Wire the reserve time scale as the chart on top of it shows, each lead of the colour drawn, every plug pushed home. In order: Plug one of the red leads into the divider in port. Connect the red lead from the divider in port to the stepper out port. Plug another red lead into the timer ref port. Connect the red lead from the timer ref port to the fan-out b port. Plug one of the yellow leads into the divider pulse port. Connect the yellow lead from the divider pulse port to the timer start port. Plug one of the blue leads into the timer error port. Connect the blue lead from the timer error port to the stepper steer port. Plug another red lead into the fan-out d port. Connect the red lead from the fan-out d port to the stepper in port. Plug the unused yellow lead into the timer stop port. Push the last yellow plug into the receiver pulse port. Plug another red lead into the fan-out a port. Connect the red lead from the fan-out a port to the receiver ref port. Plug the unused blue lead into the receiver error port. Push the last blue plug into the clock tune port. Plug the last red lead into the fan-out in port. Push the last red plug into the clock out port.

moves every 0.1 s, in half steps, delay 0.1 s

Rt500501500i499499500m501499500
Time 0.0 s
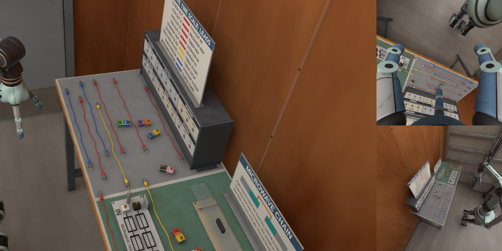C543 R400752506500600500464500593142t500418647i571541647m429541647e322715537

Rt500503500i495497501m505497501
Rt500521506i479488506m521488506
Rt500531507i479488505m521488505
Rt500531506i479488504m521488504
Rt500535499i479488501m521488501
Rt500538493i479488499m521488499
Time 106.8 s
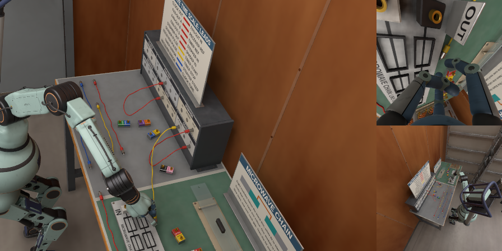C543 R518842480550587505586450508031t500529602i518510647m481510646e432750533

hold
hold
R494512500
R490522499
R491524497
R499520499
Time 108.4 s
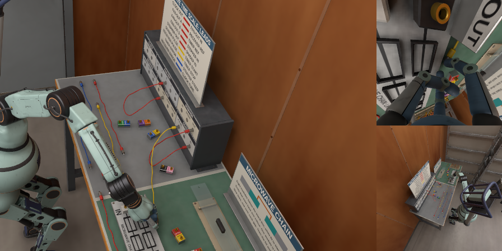C543 R521846479551586504586449508028t500529602i518509647m486510646e434754532

R523514500i501501499m489500500
R516504501m501498498
R509490503i500499501m508498497
R501478501m507498497
R497478500
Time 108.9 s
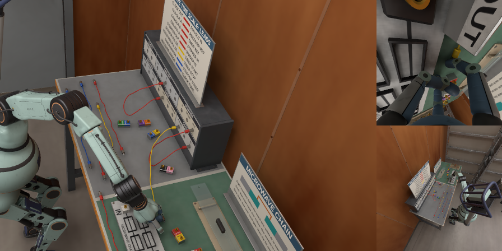C543 R525848480550587504586450508037t500529602i519511646m473511648e437758531

hold
hold
hold
R501490501501510504500
R501482501503520508500
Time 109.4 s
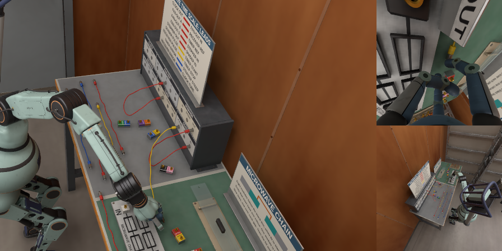C543 R525846480550587504586450508033t500529602i518511647m478509645e436756531

R503480503503528511500
R504484504504532513500
R504486504504534513500
R504488507502534510500
R506490508499534510500
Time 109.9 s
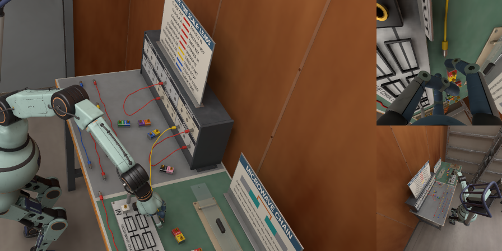C543 R525841481541591496590459483033t500529602i518511647m478509645e437755535

R504492510499534510500
R506492511499536507500
R506492511497536506500
R507494513496534504500
R507498513494536503500
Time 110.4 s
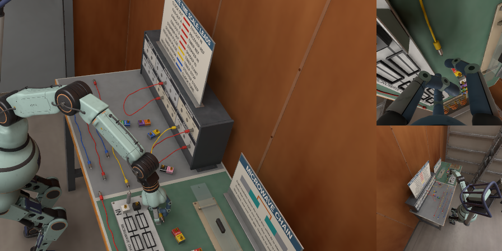C543 R526839483531594484582465455033t500529602i518511647m478509645e439754540

R507500513493536501500
R509500514492534500500
R507500513492534500500
R506502514491534497500
R507502513490534496500
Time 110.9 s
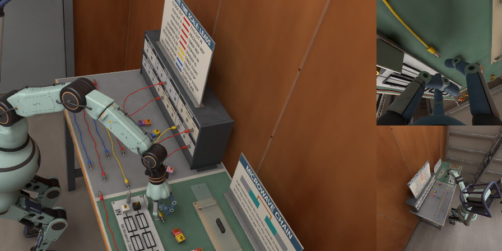C543 R528839486522593469564463433033t500529602i518511647m478509645e442755546

R509502514489534494500
R507504513489534492500
R504506513487534490500
R504506513486532489500
R506508511487530487500
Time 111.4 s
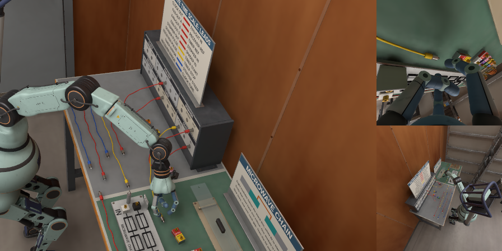C543 R530839489515588454537452421033t500529602i518511647m478509645e445757551

R506514511489524489500
R506518511491516492500
R504512507496508496500
hold
hold
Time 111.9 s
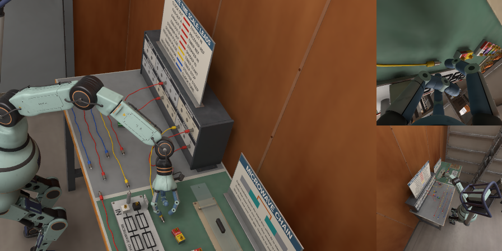C543 R531842491513582444517443420033t500529602i518511647m478509645e448759555

hold
hold
R489512503500486500500
R479524507501472501500
R479526507500470500500
R485526507500476500500
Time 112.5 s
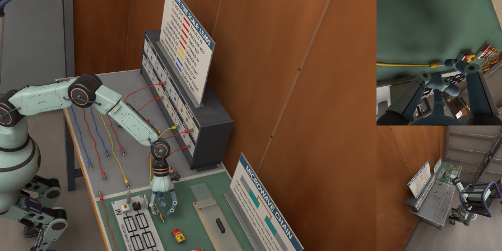C543 R529845492518582446526443422033t500529602i518511647m478509645e446756555

R492522503500486500500
R497514500
R500508500
hold
Rm502499499
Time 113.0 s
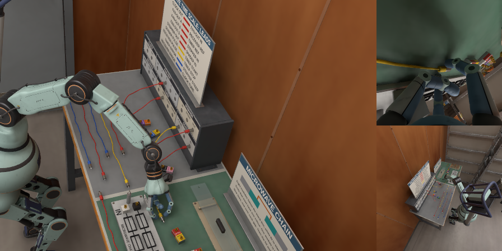C543 R527850493524582447534442426034t500529602i518511647m478510645e444754555

Ri500499500m503499498
Ri500498500
R499500501i500497501m503499498
R500498503
Ri500496500
hold
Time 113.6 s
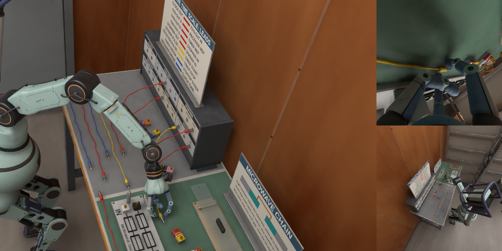C543 R527849493524582448534442426031t500529602i518510647m481508643e444753556

Ri501497499
Ri501498498
Ri501500499m509496501
Ri500501500m516493493
Ri490495500m518492489
Ri486493495m517492488
Rm515492487
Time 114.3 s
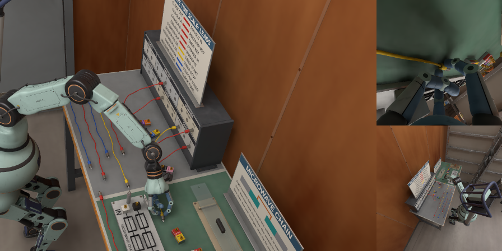C543 R527849493524582448534442426020t500529602i517509647m494501637e444753556

Ri487494494m516495486
R499502499m518500485
Rt500500499m515500485
Rt500499499m509497493
Ri497498498m503497498
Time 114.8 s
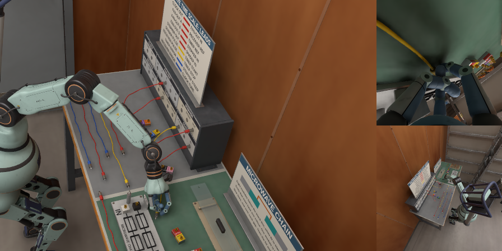C543 R527849493524582448534442426016t500529600i505504642m512496622e444753556

Ri495497498m501497501
Rt500500501i494497497m501498500
Rt500500501
Rt500500502m501499499
Ri506502506m496502508
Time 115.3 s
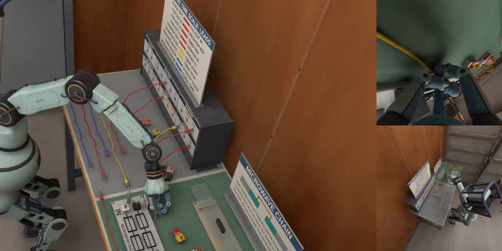C543 R527849493524582448534442426012t500528601i500501640m511493624e444753556

Ri514507506m487508513
Rm485509513
Rt500500498i512503501m484510512
Ri511501500m483510511
Ri512502499m482511509
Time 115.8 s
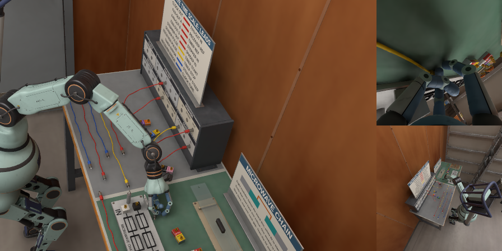C543 R527849493524582448534442426017t500528602i514507645m495503640e444753556

Ri512504501m484510507
Ri505504501m490505503
Rt500500501i497502502m491503503
Rt500500502i494500501m492499502
Rm494496501
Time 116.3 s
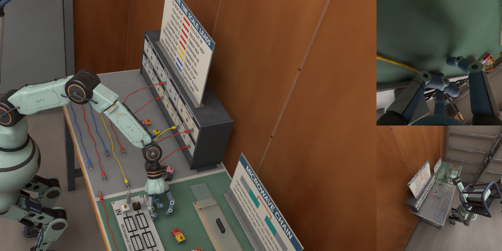C543 R527849493524582448534442426035t500528601i523512647m481514647e444753556

Ri497499500m495493500
Rm497490499
Rm498489498
Rm499488498
R497494500m499490499
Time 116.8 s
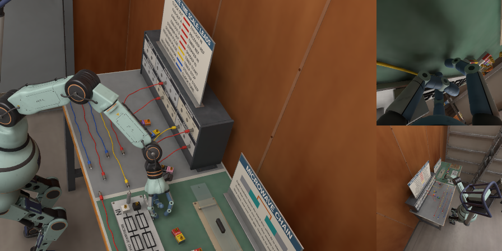C543 R527849493524582447534442426030t500528603i519510647m482508646e444753556

R497480500m498494500
R500470500m497502502
R500466500m497512503
R500474500m500509502
Rm501505500
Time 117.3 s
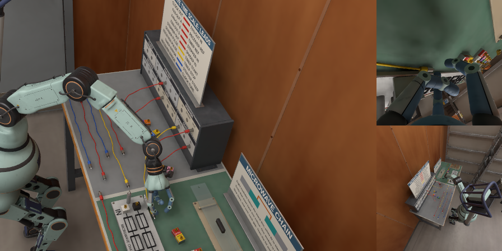C543 R527843493524582448534442426031t500528603i519510647m480509647e442751556

hold
hold
R500496500
R497480500500504497500
R492470503499508496500
R475484509499514499500
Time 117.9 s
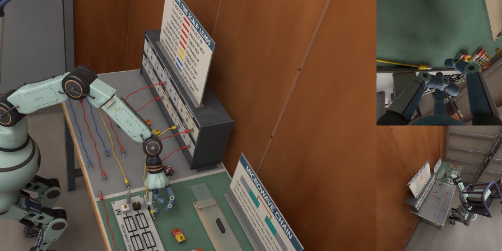C543 R527840493524582447533442425031t500528603i519510647m481511647e441749557

R461508514501518501500
R466522512503514503500
R480524506500508503500
R492516503
hold
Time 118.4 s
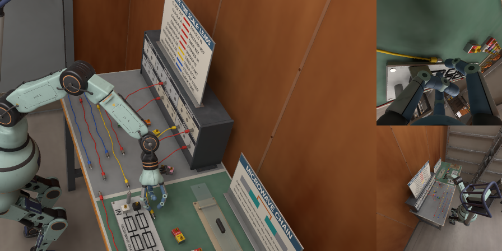C543 R519842496518582445524442422031t500528603i519510647m481511647e439747559

hold
hold
R499516499
R499528499
R499530499
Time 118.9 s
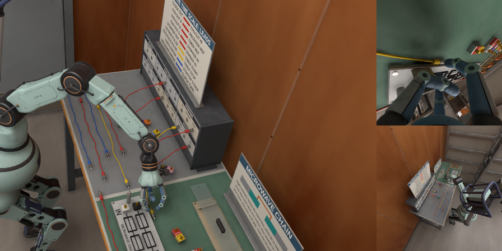C543 R519845496517582445524442422031t500528603i519510647m481511647e440747559

R499526501
R499520501m500499500
R500522500501500501500m500495500
Rm498490501
Rm497484501
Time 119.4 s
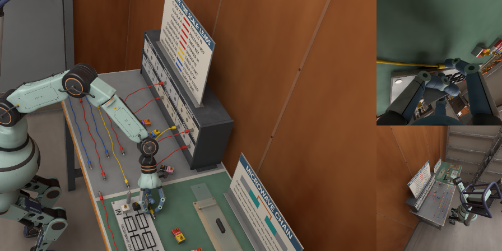C543 R518848496517581444524442423033t500528603i519510647m483516646e441749559

Rm498483501
Rm500482501
Rm500481500
R503516497m501481499
R506512497m500481498
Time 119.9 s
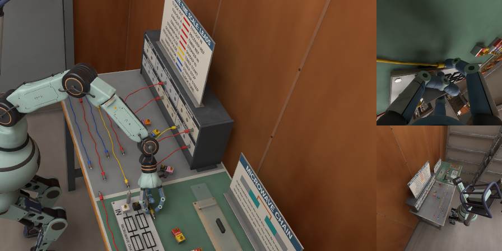C543 R518847496517581443524441423031t500528603i519510647m484514648e441749559

Rm500482496
Rm498483494
Rm495485495
Rm495486495
Ri492495500m496491497
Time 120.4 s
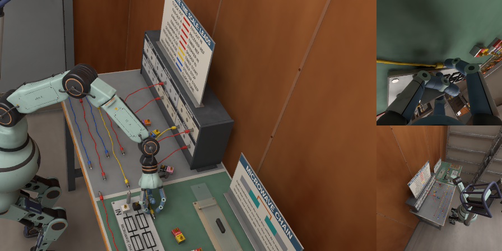C543 R519847496517581444525441423032t500528603i519510647m481512646e441749558

Ri482490490m499497500
Ri482490490m508494501
Ri483490488m510492499
Ri485492487
Ri489494488
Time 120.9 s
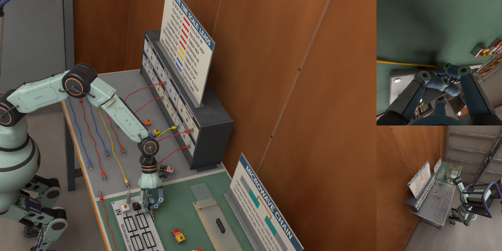C543 R518847496516581444524442422019t500528603i498499636m483514647e441749559

Ri493496490
Rt500500499i495497492
Rt500500498i493497489
Ri491496487
Ri490496485
Ri488496485
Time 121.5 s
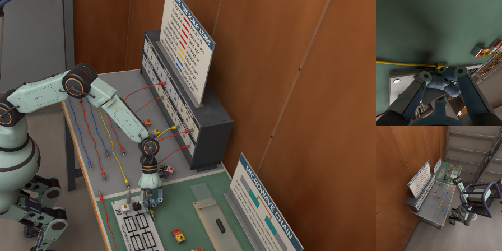C543 R519847496516581444524442422025t500528601i490493624m484513646e442749558

R500510500t500500502i488497487
Ri498501504m497495500
Ri514508514m496492500
Ri514508514m494489500
Ri516508513m492486500
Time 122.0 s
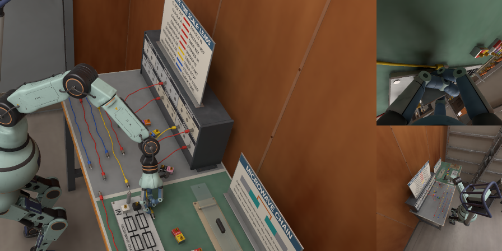C543 R519847496516581444524442422025t500528602i491494627m484514646e442749559

Rt500500498i517509511
Ri518510510m492486501
hold
Rm492486501
Rt500500501
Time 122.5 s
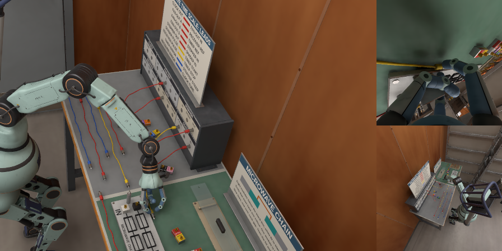C543 R519847496517581444524442423029t500528600i517508645m483513647e441749558

Ri501500500
Rt500500502m492486500
hold
Rm491487499
R497510500
R497498500m491487498
R497482500m491487499
R499472499m494490499
